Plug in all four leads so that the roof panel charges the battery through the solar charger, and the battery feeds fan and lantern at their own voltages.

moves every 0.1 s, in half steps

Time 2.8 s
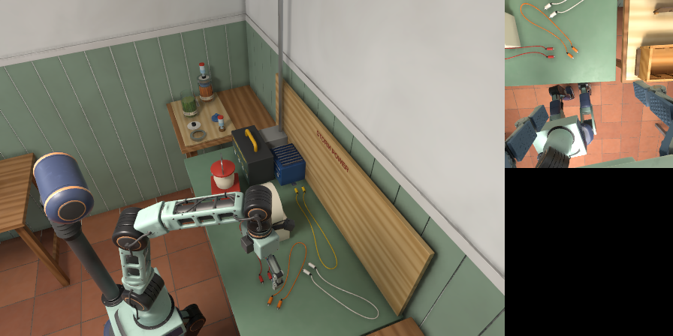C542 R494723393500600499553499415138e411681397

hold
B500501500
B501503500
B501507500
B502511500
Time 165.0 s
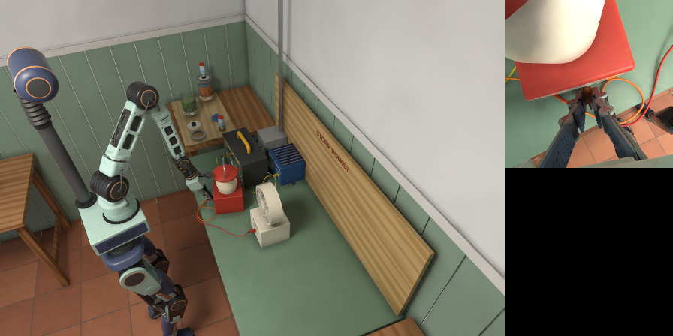C542 R430816547528596506509503401013e391665538

R506498503491500515500
R498502500496500504500
R496502500
R496502500500500502500
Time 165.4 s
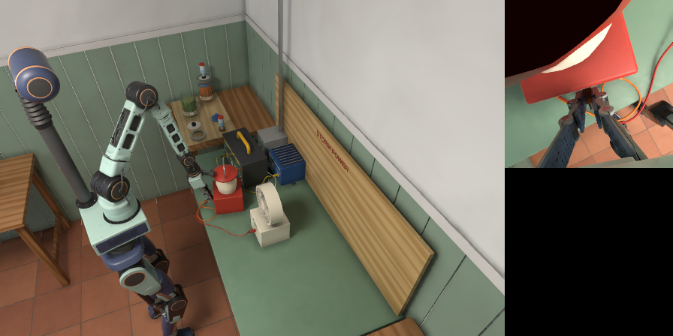C542 R431816547524597503510500400013e390664538

hold
hold
R498504500499500492500
R502504500500500482500
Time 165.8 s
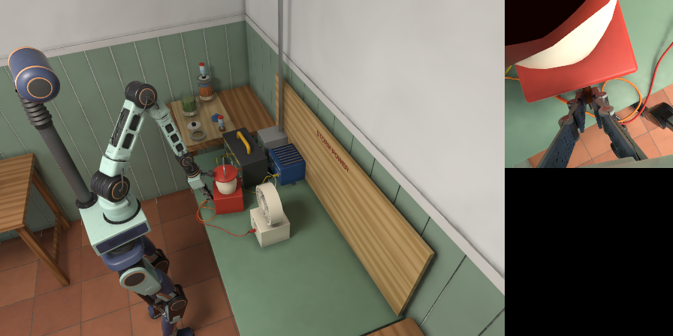C542 R430816547529596503510500400013e389664540

R508504501501498486500
R514502501500500498500
R518500502495500508500
R520498504491500513500
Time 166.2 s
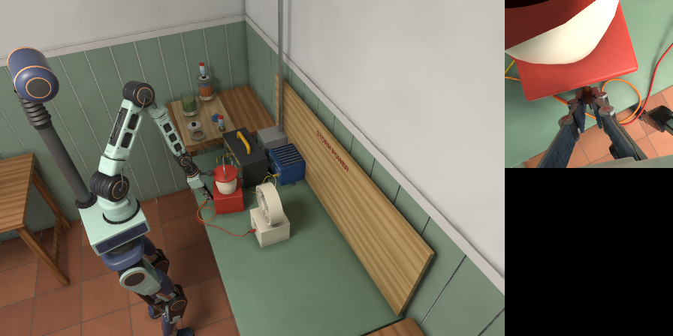C542 R431816547527596500511497401013e386665542

R522498504490502517500
R520498504493502515500
R518502502500500500500
R516504501507500485500
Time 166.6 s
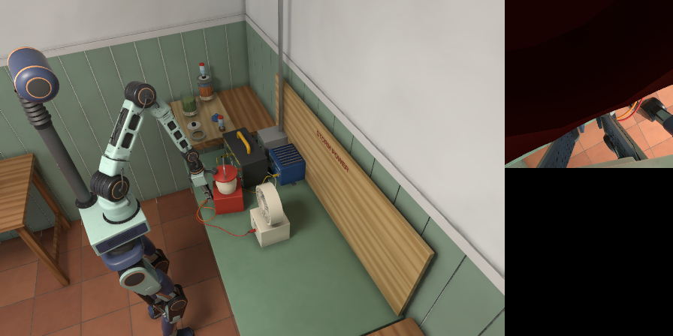C542 R431816547519598496511494401013e388666542

R516506499512500475500
R516508499515502473500
R514508499514502475500
R516508499514502475500
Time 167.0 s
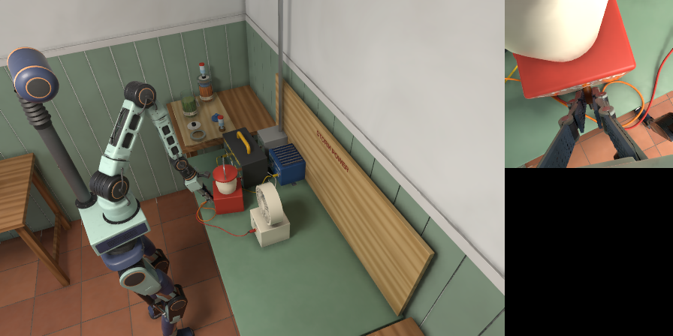C542 R431817547537593507511503401013e388666543

R516508499512502479500
R518508502507504485500
R520504502498502498500
R520502502493502511500
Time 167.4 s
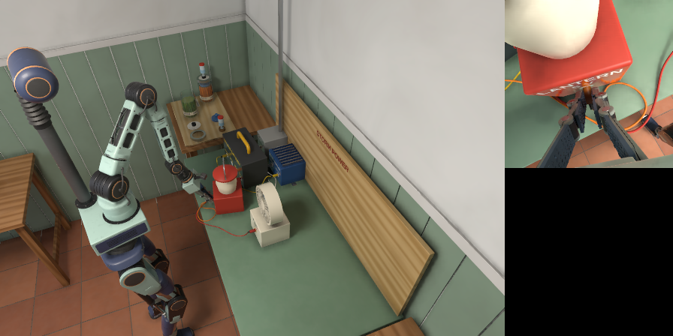C542 R430817547541591509511505401012e388668545

R522500502490502517500
R520500504491502515500
R514500501493502507500
R508500501
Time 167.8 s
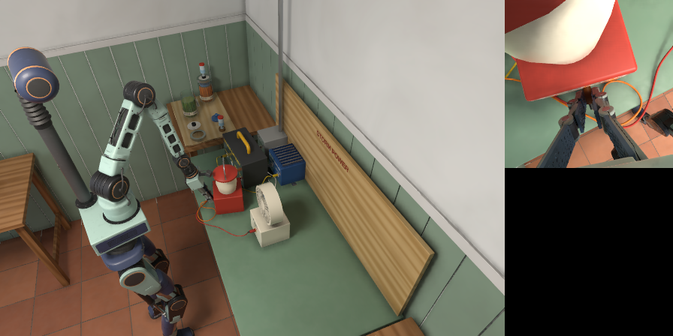C542 R431816547532595503511500401012e387666542

R506500501
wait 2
R502500500
R498498500
R496498500
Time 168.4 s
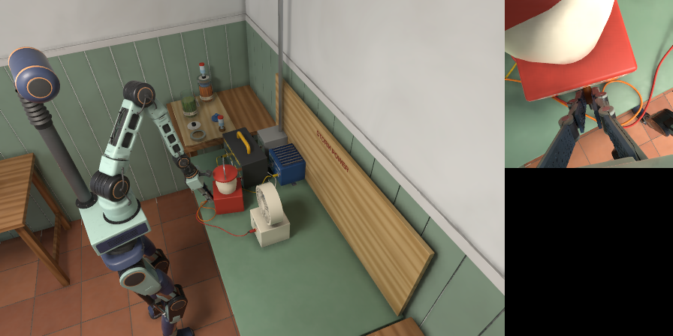C542 R431816547532595503510500401012e386666543

hold
hold
R498498500500500500517
hold
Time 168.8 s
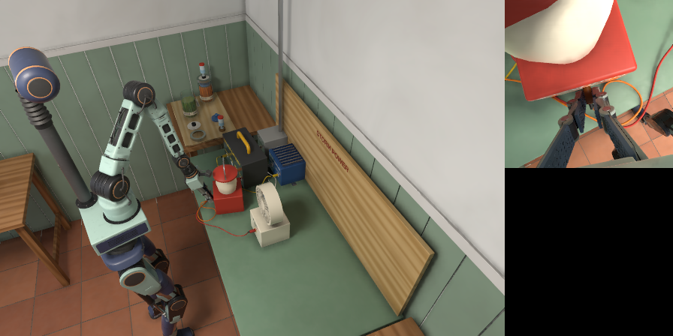C542 R431816547533595503510500400014e386666543

hold
R498496500
R492480499
R484460503500500502500
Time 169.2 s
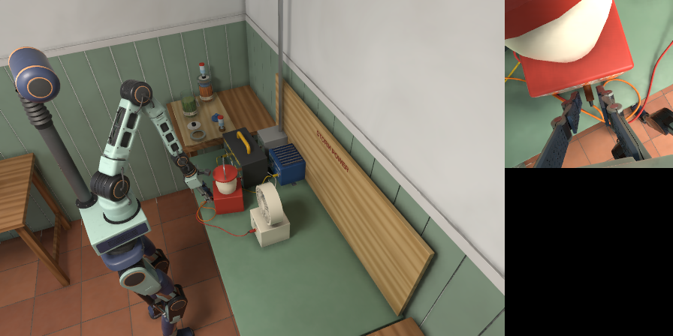C542 R429813547532595503510500401030e384664542

R475440510
R470428519500500504500
R469428527499498508500
R475438530499500512500
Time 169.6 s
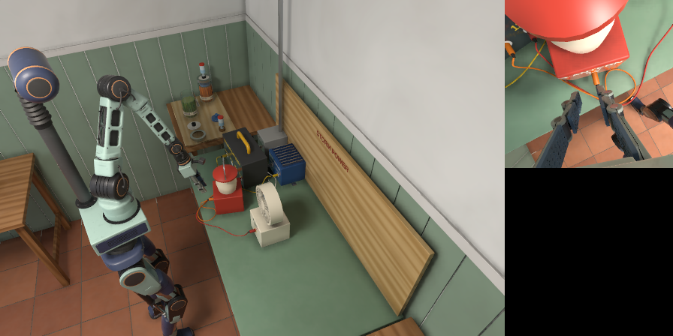C542 R423798551528596503511500401030e369654535

R483450527499500514500
R488462521497500512500
R493478509497500508500
hold
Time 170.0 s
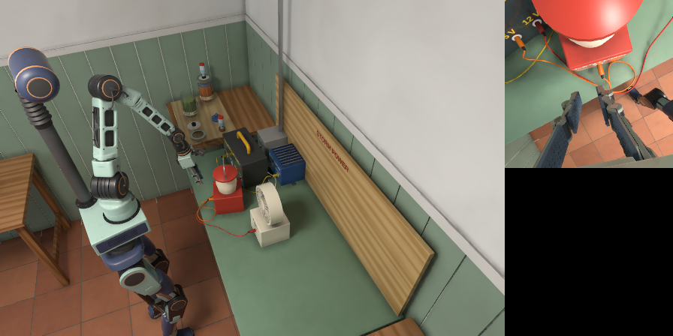C542 R421791554521598502510500401030e363650530

hold
hold
hold
hold
R503474506
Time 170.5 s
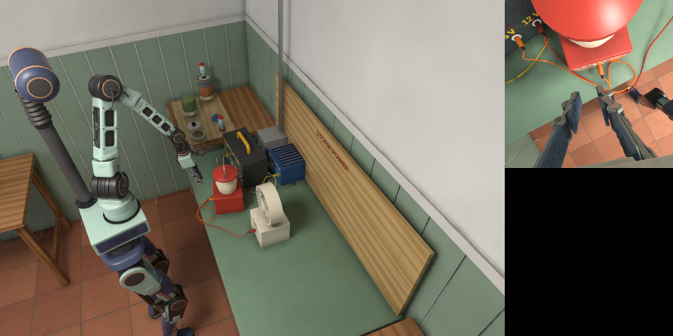C542 R421791554521598502510500401030e363650530

R509444515500496500500
R517422530500488498500
R526414541500482498500
R536414549500478498500
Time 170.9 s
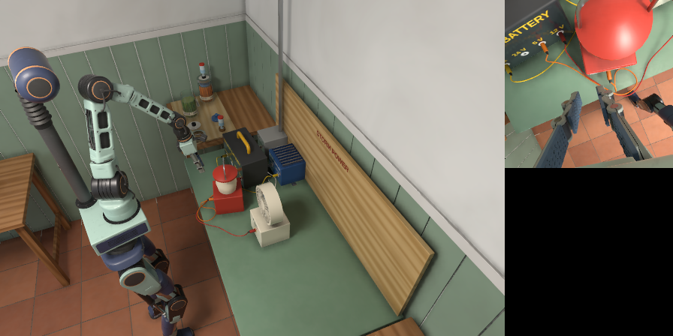C542 R425773561521598504520500402030e359646522

R545416552500476496500
R553422553500472496500
R561428554502470496500
R574436549502470496500
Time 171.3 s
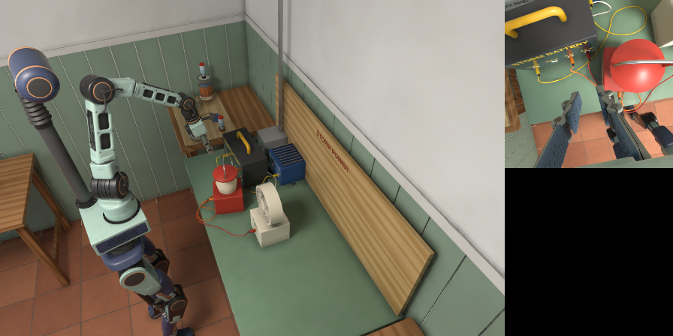C542 R437757573522597510540500408030e362645519

R583444542502468498500
R591456535502466498500
R598466527502468496500e551524533
R603474520502468496500e559530532
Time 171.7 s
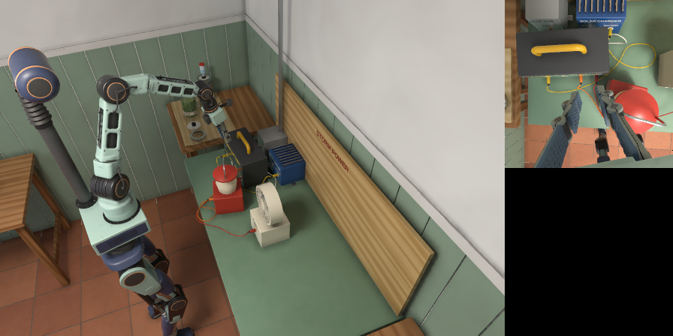C542 R458747580521597516561500421030e372649525

R605482516502468496500e570534527
R610490508504470496500e579538519
R610496506504470496500
R610502504504468496500
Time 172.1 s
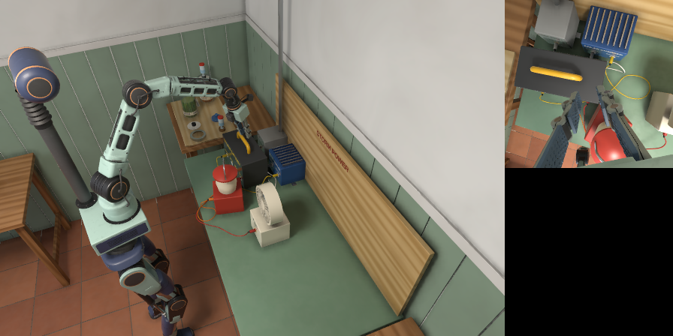C542 R481745582518596522578500437030e389658530

R610506504504468496500
R606512504506470497500
R606516504509472495500
R592520502509476493500
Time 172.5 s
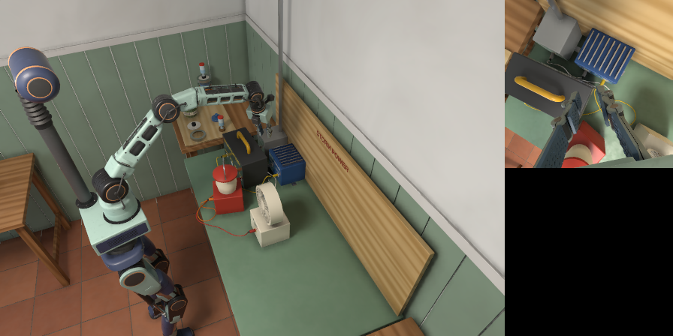C542 R504748583514595529590501456030e411674530

R576520503511480493500
R552510507515486493500
R534502505515492493500
R516498503511498495500
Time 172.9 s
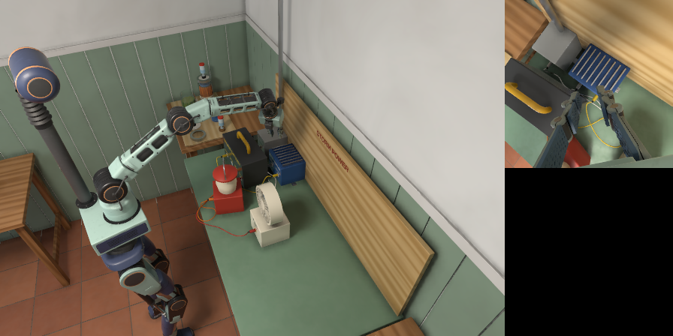C542 R514750584514591539594500465030e423686525

hold
hold
hold
R484506499494484501500
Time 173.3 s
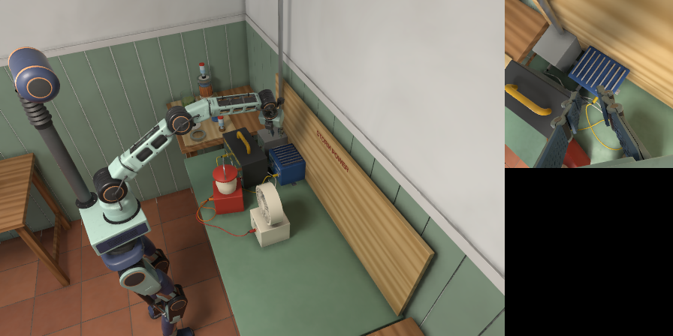C542 R514750584514591539594500466030e423685525

R466512497490468503500
R450520499488452503500
R440524500486442501500
R438526502486434499500
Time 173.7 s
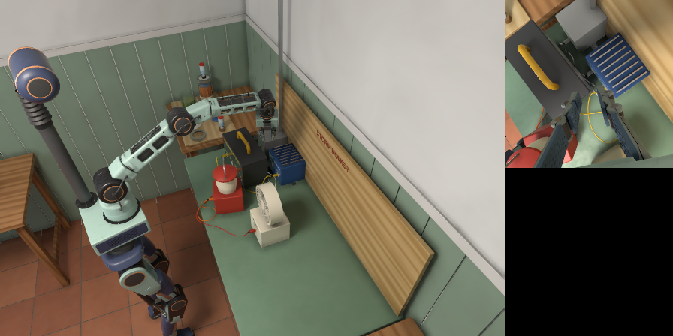C542 R503754583499595533600499504030e423687526

R439526506486434499500
R443526507488432499500
R447524507490432497500e494512524
R453520506492434495500e492508525
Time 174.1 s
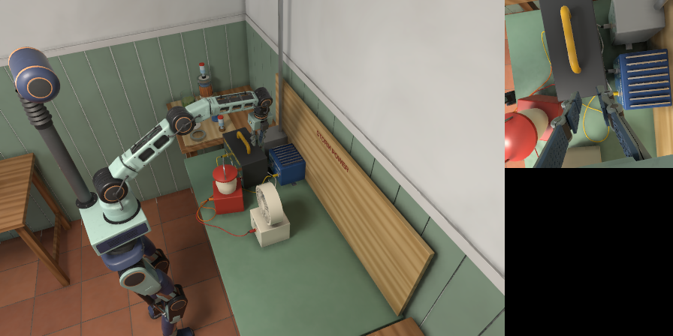C542 R491760585488597521585499552030e422689530

R457516506492434495500e490508523
R465512505493432493500
R471510505493432491500
R475506506495434491500
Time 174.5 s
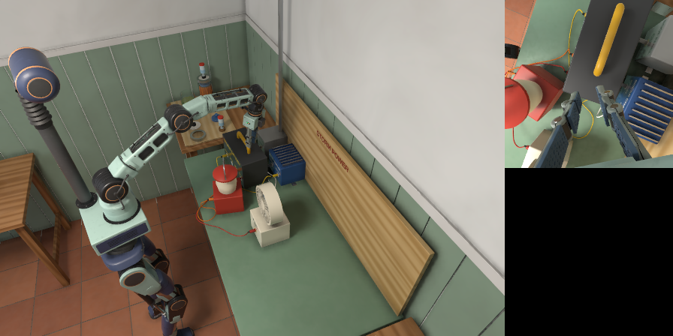C542 R484762586486599509549499587030e420689534

R480502504495434491500
R484500501495434489500
R486500501497434488500
R488500501501434486500
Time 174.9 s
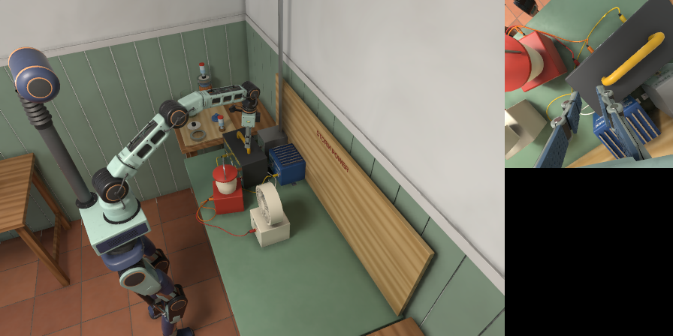C542 R481762586491600500507500600030e415686536

R490500501501438486500
R492498501501452486500
R494500501503466490500
R496500500503482494500
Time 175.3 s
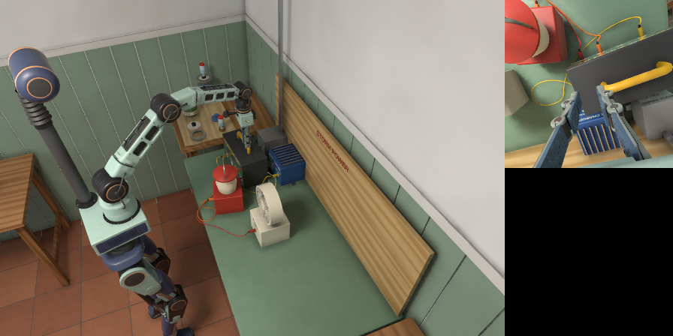C542 R479762587501600500467500595030e410677535

R500500498500494498500
hold
hold
B502500500
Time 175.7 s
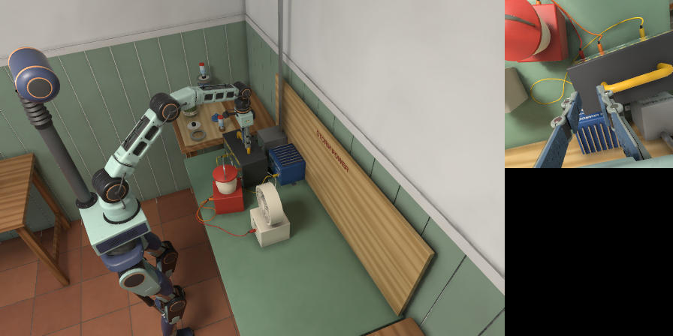C542 R479762586501600500467500594030e410676534

B510500500
B524501500
B539502500
B549502499
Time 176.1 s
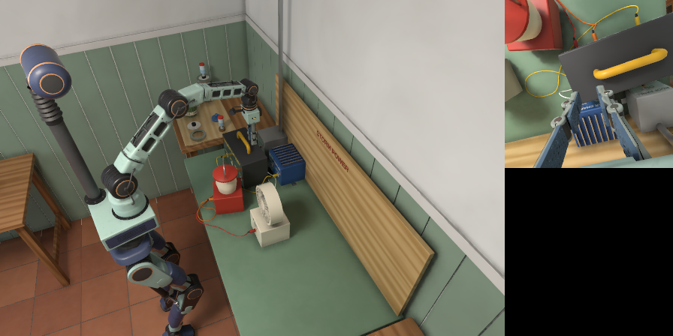C542 R486762591501600500467500594030e417676540

R502504502 B551502499
B546502499
B534502500
R498498500 B517501500
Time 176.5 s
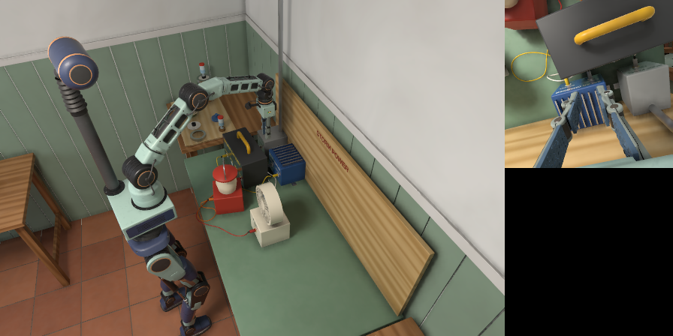C542 R504763603501600500467500594030e434676551

hold
hold
hold
hold
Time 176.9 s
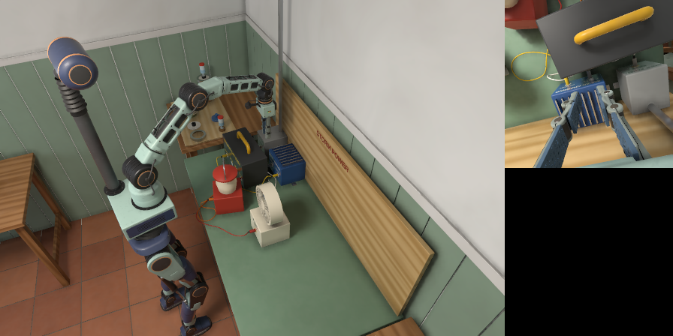C542 R504762603501600500467500594030e435676551

hold
hold
hold
hold
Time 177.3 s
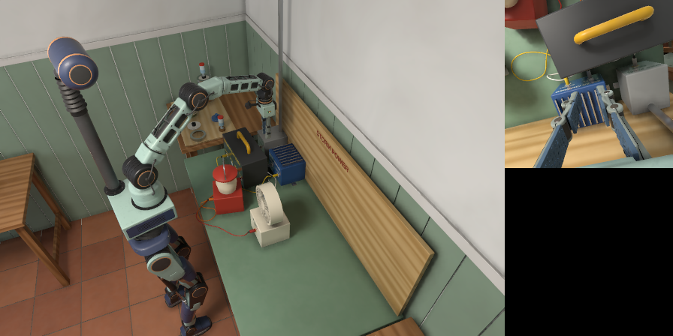C542 R504762603501600500467500594030e435676551

hold
hold
hold
hold
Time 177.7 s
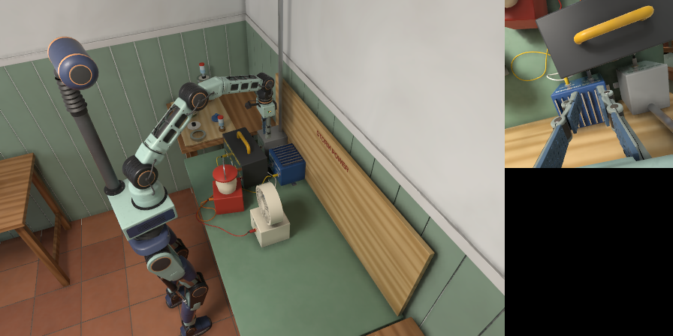C542 R504762603501600500467500594030e435676551

done
